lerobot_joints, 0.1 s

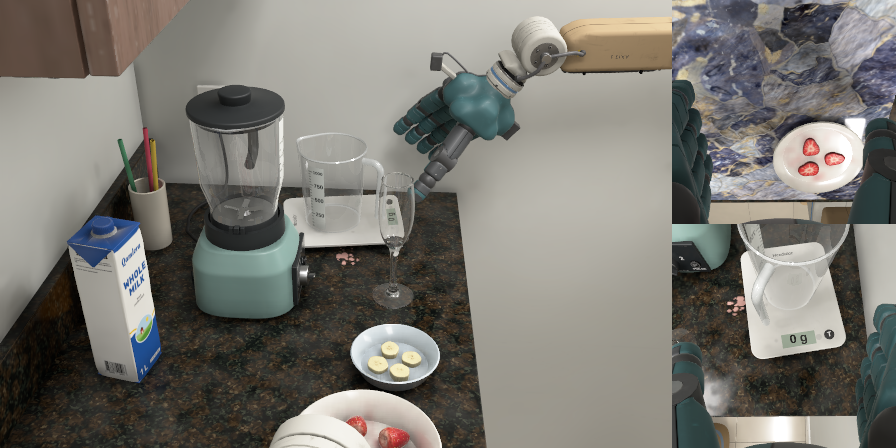R joints 0 86 97 -101 51 -80, 557 -592 147, 63 -1 -77, -2 -100 0, 156, tips 0 -97 180, 43 94 183, 14 94 183, -14 94 183, -43 94 183. L joints 54 16 64 18 -116 100, 653 241 60, 0 0 -100, 0 -100 0, 156, tips 0 97 180, 43 -93 183, 14 -93 183, -14 -93 183, -43 -93 183. Torso joints 553. Camera 610 556 723, 7 -85 -52, -100 -8 -1
{"right_j1.pos": 0.2, "right_j2.pos": 85.8, "right_j3.pos": 97.0, "right_j4.pos": -100.9, "right_j5.pos": 50.9, "right_j6.pos": -79.7, "right_grip.pos": 100, "right_thumb_x.pos": 0.0, "right_thumb_y.pos": -97.0, "right_thumb_z.pos": 179.9, "right_index_x.pos": 42.7, "right_index_y.pos": 93.7, "right_index_z.pos": 183.4, "right_middle_x.pos": 14.2, "right_middle_y.pos": 93.7, "right_middle_z.pos": 183.4, "right_ring_x.pos": -14.2, "right_ring_y.pos": 93.7, "right_ring_z.pos": 183.4, "right_little_x.pos": -42.7, "right_little_y.pos": 93.7, "right_little_z.pos": 183.4, "left_j1.pos": 54.0, "left_j2.pos": 15.7, "left_j3.pos": 64.0, "left_j4.pos": 18.1, "left_j5.pos": -115.6, "left_j6.pos": 99.5, "left_grip.pos": 100, "left_thumb_x.pos": 0.0, "left_thumb_y.pos": 96.6, "left_thumb_z.pos": 180.2, "left_index_x.pos": 42.7, "left_index_y.pos": -93.4, "left_index_z.pos": 183.4, "left_middle_x.pos": 14.2, "left_middle_y.pos": -93.4, "left_middle_z.pos": 183.4, "left_ring_x.pos": -14.2, "left_ring_y.pos": -93.4, "left_ring_z.pos": 183.4, "left_little_x.pos": -42.7, "left_little_y.pos": -93.4, "left_little_z.pos": 183.4, "t1.pos": 553.0}

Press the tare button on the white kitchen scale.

{"done": true}
